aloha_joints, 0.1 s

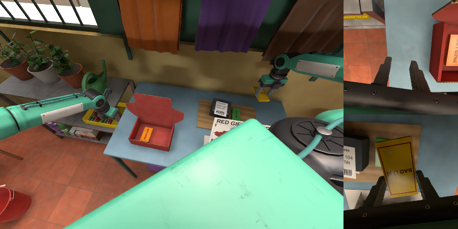R joints 73 102 -97 87 95 -67 13, 335 -759 230, 0 0 -100, -47 -88 0, 56. L joints 84 15 -115 76 87 -53 11, 662 30 144, 13 -12 -98, -79 -61 -3, 35. Torso joints 809. Base. Head -30 54. Camera 118 -40 790, 51 -29 -81, -50 -87 0
[1.469, 0.261, -2.013, 1.318, 1.516, -0.927, 0.199, 0.32, 1.273, 1.777, -1.689, 1.526, 1.651, -1.163, 0.219, 0.51, 0.809, 0.000, 0.000, 0.000, -0.521, 0.944]

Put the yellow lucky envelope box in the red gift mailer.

[1.468, 0.261, -2.013, 1.317, 1.516, -0.927, 0.198, 0.32, 1.272, 1.774, -1.626, 1.648, 1.604, -1.221, 0.388, 0.42, 0.809, 0.000, 0.000, 0.000, -0.521, 0.943]
